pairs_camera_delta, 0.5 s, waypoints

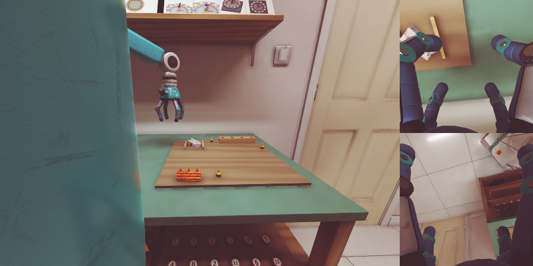R 367 -112 -375, 0 96 28, -51 -24 83, 126, tips 0 -73 123, 72 0 123, 0 72 123, -72 0 123. L -124 -65 577, -1 96 26, -78 16 -60, 73, tips 0 44 123, 43 0 123, 0 -43 123, -43 0 123. Base. Head 60 16. Camera 1036, 0 -96 -27

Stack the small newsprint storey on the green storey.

R: position x=+0 y=+0 z=+0 ring ring_x=+0 ring_y=+0 ring_z=+0 | L: position x=+96 y=+44 z=+22 rotation rx=+0.2 ry=+1.7 rz=+0.3 grip=+1 index index_x=+0 index_y=+0 index_z=+0 middle middle_x=+0 middle_y=-1 middle_z=+0 ring ring_x=+0 ring_y=+0 ring_z=+0 | base forward=+0 left=+0 turn_left=+0.0 | head pan=-0.1 tilt=+0.0
